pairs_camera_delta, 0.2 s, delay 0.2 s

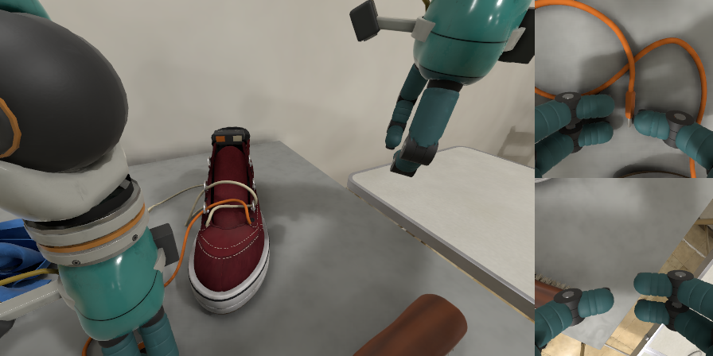R 141 -22 251, -2 75 67, 44 -59 68, 14, tips 0 -16 129, 12 15 130, -12 15 131. L -112 165 232, -1 87 49, -55 -42 72, 14, tips 0 16 129, 12 -15 130, -12 -15 131. Base. Head -12 30. Camera 1059, 0 -86 -50

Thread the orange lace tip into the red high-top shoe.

R: thumb thumb_x=+0 thumb_y=+1 thumb_z=+0 index index_x=+0 index_y=+0 index_z=+0 middle middle_x=+0 middle_y=+0 middle_z=-1 | L: position x=+0 y=-13 z=-8 rotation rx=+0.0 ry=-6.6 rz=-3.8 grip=+1 thumb thumb_x=+0 thumb_y=+0 thumb_z=+0 index index_x=+0 index_y=+0 index_z=+0 middle middle_x=+0 middle_y=+0 middle_z=+0 | base forward=+0 left=+0 turn_left=+0.0
